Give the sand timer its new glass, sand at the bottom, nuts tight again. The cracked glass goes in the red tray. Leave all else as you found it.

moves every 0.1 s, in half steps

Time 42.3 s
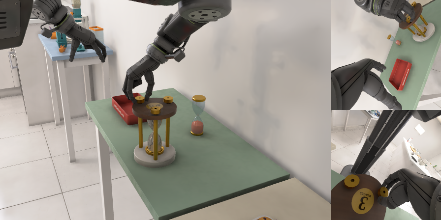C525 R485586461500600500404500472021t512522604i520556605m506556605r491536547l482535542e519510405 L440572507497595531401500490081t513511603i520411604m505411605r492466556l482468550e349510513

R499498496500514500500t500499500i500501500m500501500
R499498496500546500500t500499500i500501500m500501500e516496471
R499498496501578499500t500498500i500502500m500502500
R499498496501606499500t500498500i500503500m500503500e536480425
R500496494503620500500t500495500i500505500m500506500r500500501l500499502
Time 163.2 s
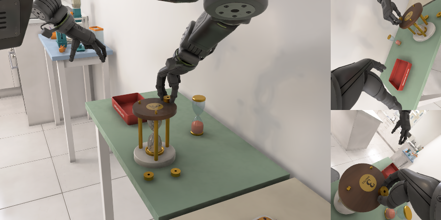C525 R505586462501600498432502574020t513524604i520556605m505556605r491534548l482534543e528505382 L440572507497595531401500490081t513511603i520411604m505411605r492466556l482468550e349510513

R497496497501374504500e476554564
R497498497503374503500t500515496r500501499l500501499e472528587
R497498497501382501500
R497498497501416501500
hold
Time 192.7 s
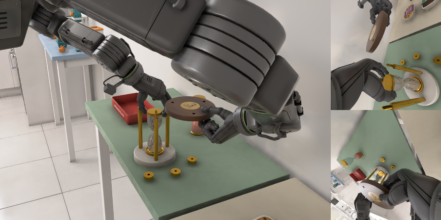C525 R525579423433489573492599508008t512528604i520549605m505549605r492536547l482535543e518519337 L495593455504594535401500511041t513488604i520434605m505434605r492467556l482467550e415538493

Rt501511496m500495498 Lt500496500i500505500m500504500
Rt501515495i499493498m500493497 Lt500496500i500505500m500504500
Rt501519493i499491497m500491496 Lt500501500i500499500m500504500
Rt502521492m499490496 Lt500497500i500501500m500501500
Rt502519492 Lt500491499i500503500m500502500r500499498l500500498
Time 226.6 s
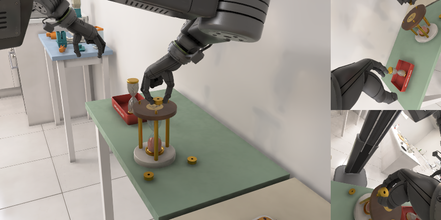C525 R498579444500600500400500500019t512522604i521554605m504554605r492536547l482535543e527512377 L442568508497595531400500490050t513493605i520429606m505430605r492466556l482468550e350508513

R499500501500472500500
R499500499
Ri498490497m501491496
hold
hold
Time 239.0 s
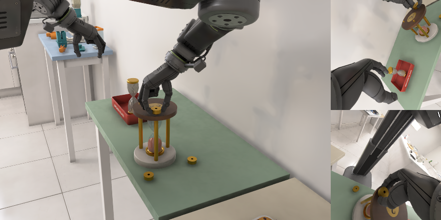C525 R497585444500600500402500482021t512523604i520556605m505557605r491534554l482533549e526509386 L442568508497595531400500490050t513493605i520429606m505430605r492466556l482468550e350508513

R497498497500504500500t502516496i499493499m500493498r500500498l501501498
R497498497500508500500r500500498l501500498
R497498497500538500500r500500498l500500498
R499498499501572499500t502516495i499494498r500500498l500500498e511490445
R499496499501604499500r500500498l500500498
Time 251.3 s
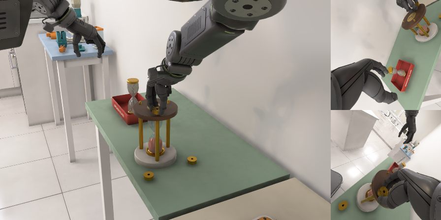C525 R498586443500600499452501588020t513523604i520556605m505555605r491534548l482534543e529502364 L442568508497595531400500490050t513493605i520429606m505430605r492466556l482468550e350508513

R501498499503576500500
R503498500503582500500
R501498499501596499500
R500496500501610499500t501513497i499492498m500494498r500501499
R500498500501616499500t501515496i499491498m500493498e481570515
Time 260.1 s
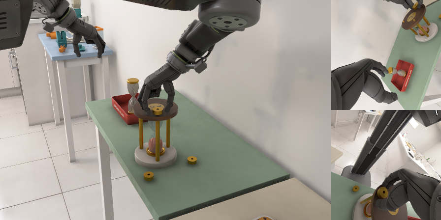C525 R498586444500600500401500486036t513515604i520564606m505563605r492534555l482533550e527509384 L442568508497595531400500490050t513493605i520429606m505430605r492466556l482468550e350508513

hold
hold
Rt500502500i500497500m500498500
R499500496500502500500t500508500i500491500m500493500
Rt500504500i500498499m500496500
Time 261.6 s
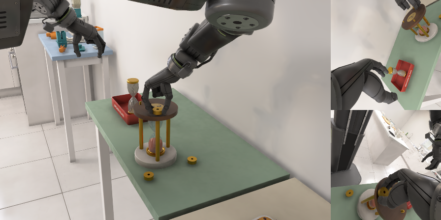C525 R498586443501600500410501543020t512523604i520555605m506556605r492534550l482533545e528507373 L442568508497595531400500490050t513493605i520429606m505430605r492466556l482468550e350508513

R499498499501612501500e506466448
R500498500501600501500
R500498500501590501500m499492497r499501499l500501499e502476470
R501498499501582501500
R501498499501578501500
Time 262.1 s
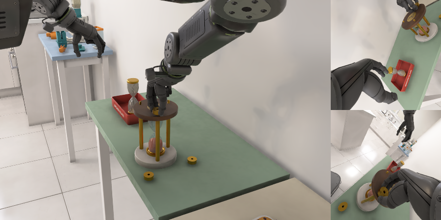C525 R498586443500600499457501590020t513523604i520555605m505556605r491534548l482534543e529502364 L442568508497595531400500490050t513493605i520429606m505430605r492466556l482468550e350508513

R503498500503578500500
R503498500501582499500m500493497r500501499l500501500
R503498500501592499500t501513496i499494498m500494497
R503498500501602499500t501510497i499495498m500495498r500501499
R500498500504608499500t501512496i499494498m500494498r500501500
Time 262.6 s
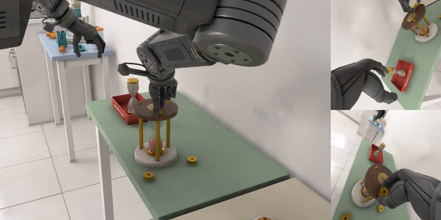C525 R498586443500600498518502598020t513523604i520556605m505556605r491535547l482535543e526515357 L442568508497595531401500490050t513493605i520429606m505430605r492466556l482468550e350508513

R500498500504602499500t501514496i499493498e485556531
R500498500504574499500t502516496m500493498
hold
hold
Rt502516495
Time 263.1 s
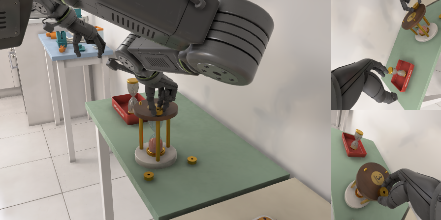C525 R498586443500600501555500584020t512523604i520555605m505555605r492536547l482535543e524522360 L442568508497595531400500490050t513493605i520429606m505430605r492466556l482468550e350508513

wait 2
Rt501508498i499497499m500497499
R501500499500492500500t500500501i500499500m500499500
R501498499499462501500t500499500i500501500m500501500
R501498499497428500500t500499500i500502500m500502500e515452475
R501498499497396500500t500499499i500503500m500503500
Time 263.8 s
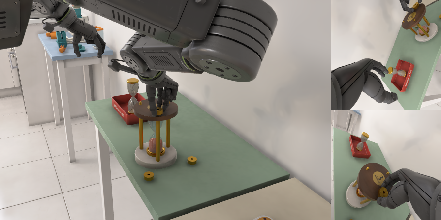C525 R498586444500600499540501591024t513520605i520556605m505557605r492536547l482535543e524520359 L442568508497595531400500490050t513493605i520429606m505430605r492466556l482468550e350508513

R503500497500380500500t500498499i500503500m500503500
R500498497501380501500t500495500i500506500m500505500r500500501l500499502e523412522
R499496499503390503500t500496500i500504500r500498505
R500496500504404502500i500503500m500503500r500499504l501498504e518420557
R504496502503414500500l500500503e507468543
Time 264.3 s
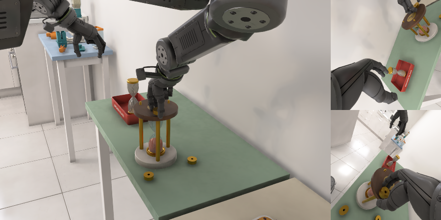C525 R498586443500600498462501593034t512516604i520562605m505562605r492534551l482534546e529503363 L442568508497595531401500490050t513493605i520429606m505430605r492466556l482468550e350508513

R503496503503408500500r500500502l500500503
R496494501501394501500l500500502
R494494500501378504500r500500502
R494494500501368504500r500500502e492534579
R497496500501372504500l500500501
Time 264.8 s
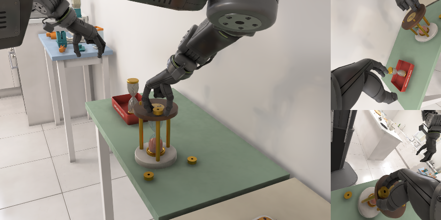C525 R498586443501600499409501541035t512515604i520563605m505563605r492534554l482533549e528507372 L442568508497595531401500490050t513493605i520429606m505430605r492466556l482468550e350508513

R497498500501384501500e489504596
R497498500501420501500r500499501
R499500499500456500500
Rl501499501
hold
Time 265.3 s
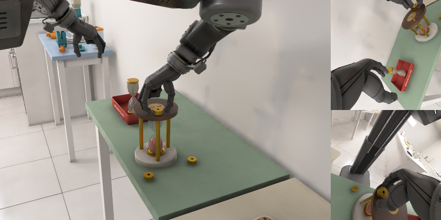C525 R498586444499600500401499489035t512515604i520563605m505563605r492533555l482533550e527508384 L442568508497595531401500490050t513493605i520429606m505430605r492466556l482468550e350508513

hold
hold
hold
Rt500503500i500498500m500498500
R500498497t500508500i500493500m500492500
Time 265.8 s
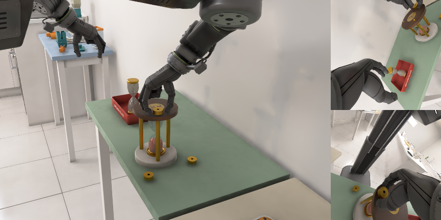C525 R498586444500600500401500488032t513517604i520561605m505562605r492533555l482533550e527508384 L442568508497595531400500490050t513493605i520429606m505430605r492466556l482468550e350508513

R500498497500502500500t500502500i500499500m500499500
R500498497500504500500t501507499i499498500m500497499r500501499l500500499
Rt500503500i500497500m500496500r500501500
R500500497500504500500t500503500m500496500
Rt500498500i500496500m500501500
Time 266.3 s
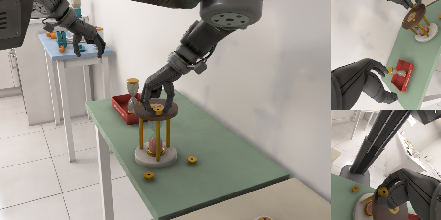C525 R498586444499600500400499490023t513521604i520557605m505557605r492534555l482533550e527508384 L442568508497595531400500490050t513493605i520429606m505430605r492466556l482468550e350508513

R500500497501508499500t500504499i499499500m500499499
R500498497501536499500t501511497i499497499m500495498r500500498l500501499
R499498499500568500500t501512498i499496499l501500498
R497498497500600500500t501510498i500495499r500500498l501500498e510486427
R497496497500616500500m499494499r500500498l501500498
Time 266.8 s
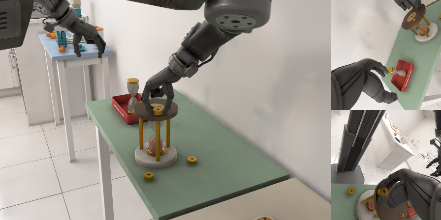C525 R498586443501600499404501530021t512523604i520556605m506557605r492534553l483533548e528508377 L442568508497595531400500490050t513493605i520429606m505430605r492466556l482468550e350508513

R497496497500618500500r500500498l500500498
R497498497501612501500t502512497i499494498m500493498r500500498l500500498
R499498499503598500500t503513496r500500498l500500498
R500498500503584500500t503515496i498493498m500493497r500500498e502476476
R500498500501576501500t503514496r500500498l500501498
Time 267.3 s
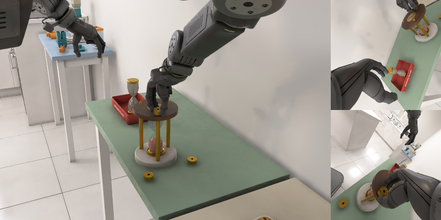C525 R498586443501600499448501586020t513523604i520556605m505556605r492534550l482533545e529501366 L442568508497595531400500490050t513493605i520429606m505430605r492466556l482468550e350508513

R500498500503572503500r500500498
R501498499501574501500r500501498
R501496499503580500500
R500498500501590499500
R500498500503602497500
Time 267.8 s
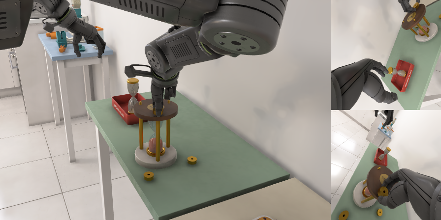C525 R498586443499600499502501600020t513523604i520556605m505556605r492535548l482534543e527511357 L442568508497595531400500490050t513493605i520429606m505430605r492466556l482468550e350508513

R500498500503608497500e483566511
R500498500504604499500t501514496r499501499l500501499e486554532
R500498500503576500500
hold
hold
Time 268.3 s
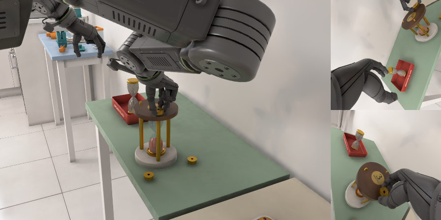C525 R498586443499600500554500584020t512523604i520556605m505556605r491536547l482535543e524521360 L442568508497595531400500490050t513493605i520429606m505430605r492466556l482468550e350508513

hold
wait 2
R500498500t501508498i500497499m500497499
R501498501499492499500t500499500i500499500m500499500
R501498501499460499500i500501500m500501500
R503498500500422500500t500499500i500502500m500502500e512452475
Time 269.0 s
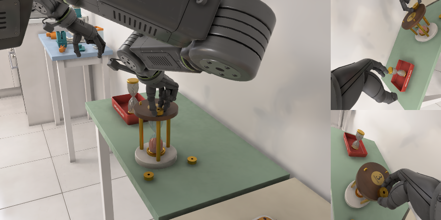C525 R498586444500600499550500587023t512520605i520556605m505556605r491536547l482535543e524521360 L442568508497595531400500490050t513493605i520429606m505430605r492466556l482468550e350508513

R501498499500390500500t500500499i500503500m500503500
R502500496501376501500t500499500i500504500m500503500
R500498497501380501500t500495500i500505500m500505500r500500502l500499503e523408530
R501496499503394503500t500496500r500499503e521406557
R503496500503408500500i500503500r501498504l500498505e515424560
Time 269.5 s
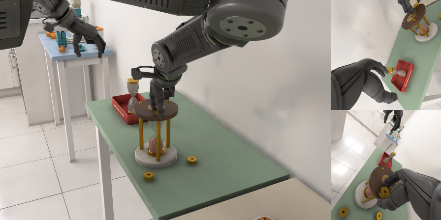C525 R498586443500600498472501596033t512516604i520562605m505562605r491535549l482534545e528505361 L442568508497595531401500490050t513493605i520429606m505430605r492466556l482468550e350508513

R501496501503414500500r500499505l500500503
R499496501501404499500r500500503l500500502
R496494501501390501500t501500500r500501503l501500501
R494494500501372504500r500500502l501500501
R494494500501362504500l500500501e491536580
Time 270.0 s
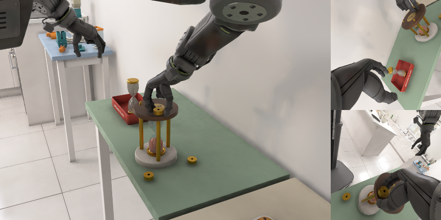C525 R499586443502600499416502555034t513516604i520563605m505563605r492534554l482533548e529505370 L442568508497595531401500490050t513493605i520429606m505430605r492466556l482468550e350508513

R496498501501364504500l500500501
R497498500500374503500
R497498500499410501500
hold
hold
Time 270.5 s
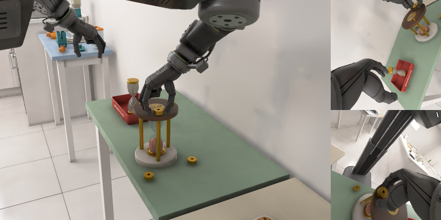C525 R498586444499600500402499480034t513516604i520563605m505563605r492534555l482533549e526509386 L442568508497595531401500490050t513493605i520429606m505430605r492466556l482468550e350508513

hold
hold
hold
hold
R500500497t500501500i500499500m500499500l501499501
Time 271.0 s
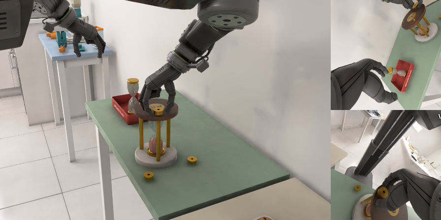C525 R498586444500600500402500479034t513516604i520563605m505563605r492534555l482533549e526509386 L442568508497595531400500490050t513493605i520429606m505430605r492466556l482468550e350508513

Rt500507500i500493500m500493500
R500500494500502500500t500506501i500494501m500495501
Rt500505500i500499500m500499500l500500499
R500498497500504500500t499500500i500499500m500499500l500501500
R499498499i500494500m500495500
